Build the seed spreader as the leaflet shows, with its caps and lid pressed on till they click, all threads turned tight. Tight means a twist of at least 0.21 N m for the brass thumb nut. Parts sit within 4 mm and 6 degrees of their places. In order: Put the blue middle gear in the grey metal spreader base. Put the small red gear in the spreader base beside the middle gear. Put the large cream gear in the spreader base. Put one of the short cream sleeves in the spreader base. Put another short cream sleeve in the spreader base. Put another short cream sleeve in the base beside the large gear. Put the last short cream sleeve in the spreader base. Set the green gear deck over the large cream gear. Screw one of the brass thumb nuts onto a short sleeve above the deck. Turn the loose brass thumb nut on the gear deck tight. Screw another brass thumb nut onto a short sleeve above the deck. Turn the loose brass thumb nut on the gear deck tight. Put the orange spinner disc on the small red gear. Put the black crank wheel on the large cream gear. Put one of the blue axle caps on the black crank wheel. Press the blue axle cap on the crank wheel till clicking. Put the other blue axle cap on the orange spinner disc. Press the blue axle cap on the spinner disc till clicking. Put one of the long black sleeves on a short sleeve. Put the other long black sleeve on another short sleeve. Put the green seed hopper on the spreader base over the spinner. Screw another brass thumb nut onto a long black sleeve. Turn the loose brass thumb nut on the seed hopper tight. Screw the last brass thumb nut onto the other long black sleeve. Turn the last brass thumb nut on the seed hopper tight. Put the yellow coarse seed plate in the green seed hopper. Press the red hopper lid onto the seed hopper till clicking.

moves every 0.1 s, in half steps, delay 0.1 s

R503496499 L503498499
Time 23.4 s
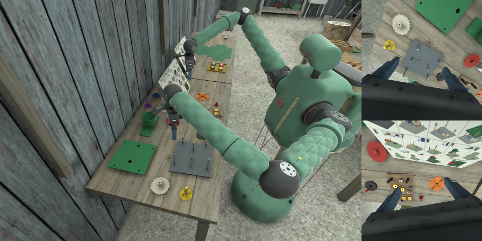C541 R521674575500600500489500599110e624587643 L496669421500600500489500599110e584631331

R503494499 L504496497
R503490499e482490491 L504490497e491498509
R504482497e482482491 L504482497e491490509
R504472497e482474491 L503474499e491482509
R503466499e483468490 L503468499e491476509
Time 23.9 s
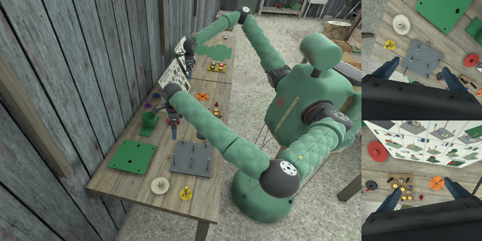C541 R521672575500600500489500599110e624585643 L496668421500600500489500599110e584630331

R503458499e483460490 L503458499e491468509
R504452497e483458490 L504454497e491464509
R504446497e485456490 L502446496e490462511
R503448499e485456490 L502448496e490462511
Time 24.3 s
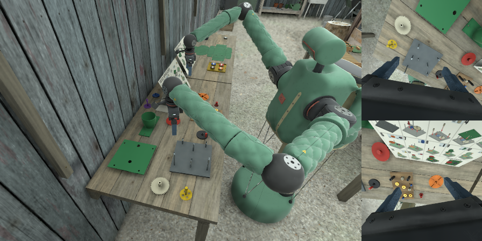C541 R521664575500600500489500599110e624577643 L497660422500600500489500599110e584622331

R503454499e482458491 L503456499e490464511
R503456499e482458491 L503456499e491466509
R503454499e483454490 L503454499e491464509
R504452497e483456490 L504454497e491464509
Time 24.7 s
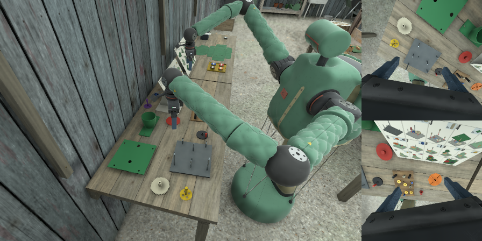C541 R521655575500600500489500599110e624569643 L496650422500600500489500599110e584613331

R504456497e480460490 L504458497e491466509
R504454497e480458490 L502454496e490464511
R503456499e480456490 L503456499e490464511
R503454499e481454489 L503454499e490462511
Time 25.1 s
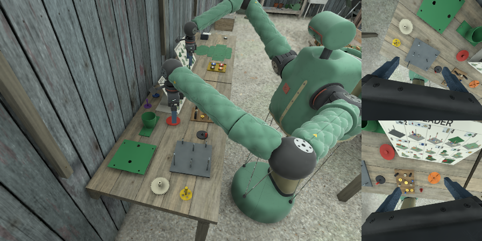C541 R521646575500600500489500599110e624560643 L496641421500600500489500599110e584604331

R503454499e481456489 L503456499e491464509
R504454497e481458489 L504458497e491466509
R504458497e480460490 L504460497e491468509
R503458499e480458490 L504458497e490466511
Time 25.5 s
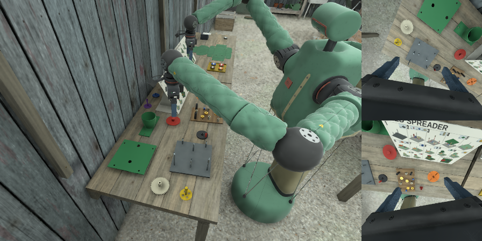C541 R521637575500600500489500599110e624551643 L496632422500600500489500599110e584595331

R503458499e480456490 L503458499e490464511
R504454497e481456489 L503456499e490464511
R504454497e481456489 L504454497e490466511
R504456497e480458490 L504456497e490466511
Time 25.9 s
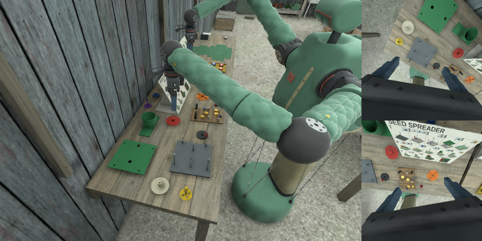C541 R521628575500600500489500599110e624542643 L496624422500600500489500599110e584586331

R504454500e480458490 L504456497e490464511
R503454499e480456490 L503456499e490464511
R503454499e481454489 L504456497e490464511
R504456497e481456489 L504456497e490464511
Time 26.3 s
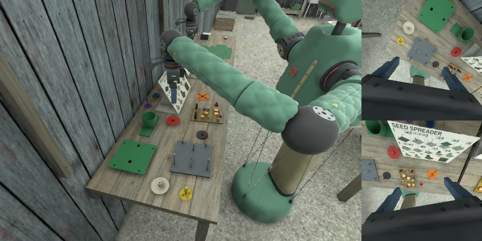C541 R521619575500600500489500599110e625533643 L496614422500600500489500599110e584578331

R504456497e480458490 L504458497e490466511
R504454497e480456490 L504454497e488464512
R504456497e478456490 L504456497e490464511
R505456498e479456488 L503456499e489464513
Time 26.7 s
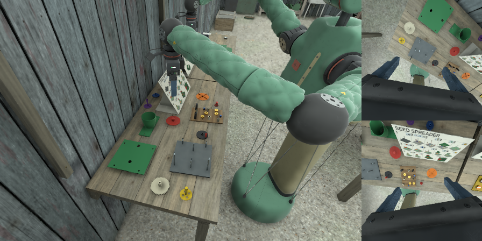C541 R521610575500600500489500599110e625524643 L497606421500600500489500599110e584569331

R504456500e481456489 L503458499e489466513
R503452499e481456489 L504454497e489464513
R504456497e478458490 L504456497e490466511
R504456497e478456490 L504458497e489466510
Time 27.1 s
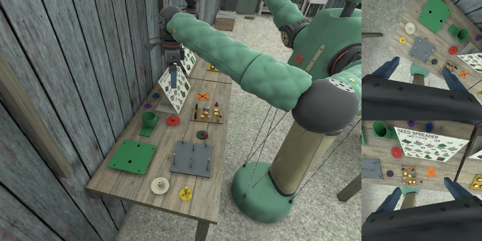C541 R521602575500600500489500599110e625515643 L496597422500600500489500599110e584560331

R504458497e477454489 L504460497e489464510
R504464497e477456489 L504464497e489464510
R505472498e477468489 L504474497e489476510
R503478499e479478488 L503480499e488488512
